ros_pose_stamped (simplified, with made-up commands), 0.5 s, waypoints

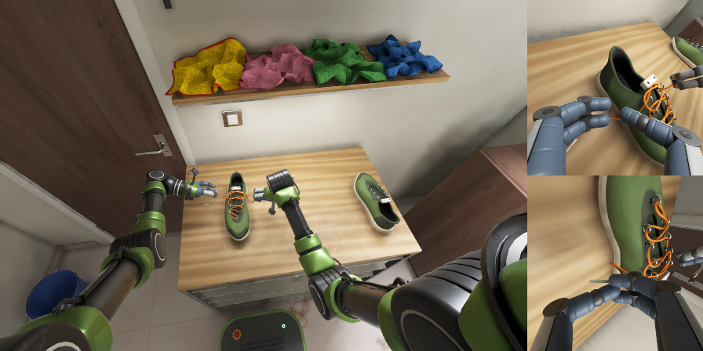R 589 -63 977, 36 53 -76, 7 80 59, 0, tips 0 -3 128, 12 1 131, -12 2 131. L 647 115 990, 29 -71 -64, -73 -60 34, 10, tips 0 14 129, 12 -13 131, -12 -13 131. Base. Camera 108 -11 1787, 59 -9 -80, -15 -99 0
right_pose: {position: {x: 0.5887, y: -0.0632, z: 0.9766}, orientation: {x: 0.091, y: 0.935, z: 0.301, w: 0.165}}
right_gripper: {position: 0.0000}
right_thumb: {thumb_x: 0.0000, thumb_y: -0.0025, thumb_z: 0.1281}
right_index: {index_x: 0.0115, index_y: 0.0011, index_z: 0.1306}
right_middle: {middle_x: -0.0115, middle_y: 0.0020, middle_z: 0.1305}
left_pose: {position: {x: 0.6474, y: 0.1151, z: 0.9905}, orientation: {x: 0.845, y: -0.322, z: 0.291, w: 0.311}}
left_gripper: {position: 0.0102}
left_thumb: {thumb_x: 0.0000, thumb_y: 0.0140, thumb_z: 0.1295}
left_index: {index_x: 0.0115, index_y: -0.0133, index_z: 0.1307}
left_middle: {middle_x: -0.0115, middle_y: -0.0133, middle_z: 0.1306}
base: {forward: 0.0000, left: 0.0000, turn_left: 0.000}

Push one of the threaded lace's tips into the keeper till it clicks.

right_pose: {position: {x: 0.6136, y: -0.0288, z: 1.0377}, orientation: {x: 0.125, y: 0.736, z: 0.604, w: 0.279}}
right_thumb: {thumb_x: 0.0000, thumb_y: 0.0080, thumb_z: 0.1206}
right_index: {index_x: 0.0115, index_y: -0.0074, index_z: 0.1246}
right_middle: {middle_x: -0.0115, middle_y: -0.0074, middle_z: 0.1243}
left_pose: {position: {x: 0.6475, y: 0.1153, z: 0.9903}, orientation: {x: 0.845, y: -0.322, z: 0.291, w: 0.311}}
left_gripper: {position: 0.0104}
left_thumb: {thumb_x: 0.0000, thumb_y: 0.0141, thumb_z: 0.1294}
left_index: {index_x: 0.0115, index_y: -0.0128, index_z: 0.1306}
left_middle: {middle_x: -0.0115, middle_y: -0.0128, middle_z: 0.1305}
base: {forward: 0.0001, left: 0.0000, turn_left: 0.000}
